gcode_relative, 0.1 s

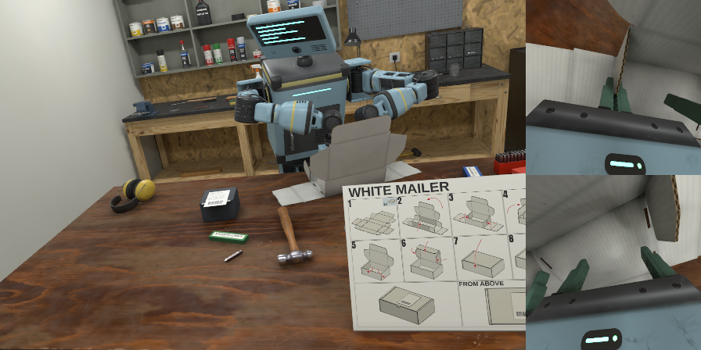R 500 -35 44, -1 0 -100, -13 -99 0, 93. L 508 119 36, 36 0 -93, 2 -100 1, 3. Base. Camera 1824 -467 633, -92 11 -37, 18 97 -15

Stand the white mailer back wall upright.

T1 G91 G1 X-3.5 Y-5.8 Z14.8 A0.1 B-0.6 C-5.9 S89.9
T2 G91 G1 X0.0 Y0.0 Z0.0 A0.0 B0.0 C0.0 S4.9
